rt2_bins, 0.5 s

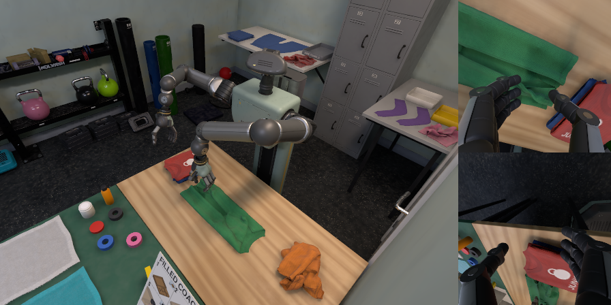R 423 -384 909, 32 14 -94, -95 5 -31, 89, tips 0 -54 145, 23 52 147, 0 52 147, -23 53 147. L 465 -12 882, -1 -1 -100, 26 -97 0, 46, tips 0 33 145, 23 -31 147, 0 -30 146, -23 -31 147. Base. Camera 994 647 1824, -55 -51 -66, -70 71 3

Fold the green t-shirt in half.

0 123 79 122 134 118 127 74 128 128 128 128 128 128 128 128 128 128 128 128 132 105 109 127 128 80 163 128 128 128 128 128 128 128 128 128 128 128 128 128 128 128
